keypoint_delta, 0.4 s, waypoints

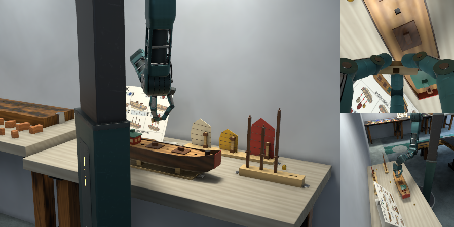R -42 432 1716, 1 100 0, -99 1 -11, 19, tips 0 -17 151, 14 8 151, -18 10 153. Base. Camera 1377, 0 24 97, 100 0 0

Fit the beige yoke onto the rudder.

R387493547482500505515500494t500501500i498499499m506497498 B500500500
